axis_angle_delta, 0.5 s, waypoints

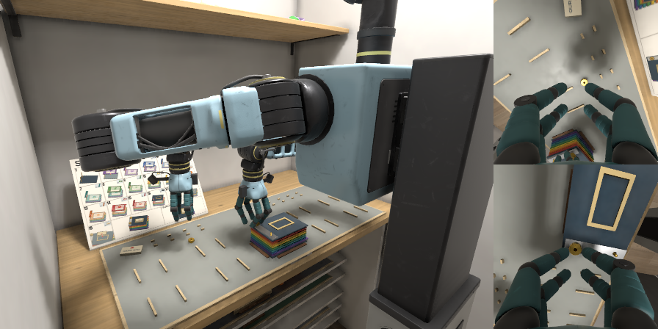R 336 82 101, 1 0 -100, -98 -21 -1, 17, tips 18 -17 131, 19 17 131, -19 15 131, -19 -15 130. L 457 254 127, 0 0 -100, 87 -49 0, 24, tips 18 20 131, 19 -20 131, -19 -20 131, -19 20 131. Base. Camera -256 520 501, 78 -55 -29, -58 -81 -1

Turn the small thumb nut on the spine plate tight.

right position: -1.4 -1.8 -0.1; rotation: 0.00 0.00 1.00 76.8; gripper: 1.7; thumb: 0.0 0.0 0.0; index: 0.0 0.1 0.0; middle: 0.0 0.1 0.0; ring: 0.0 -0.1 0.0
left position: 0.0 0.0 0.0; rotation: 0.98 0.16 -0.09 0.1; gripper: 2.4; thumb: 0.0 0.0 0.0; index: 0.0 0.0 0.0; middle: 0.0 0.0 0.0; ring: 0.0 0.0 0.1
base: 0.0 0.0 0.0
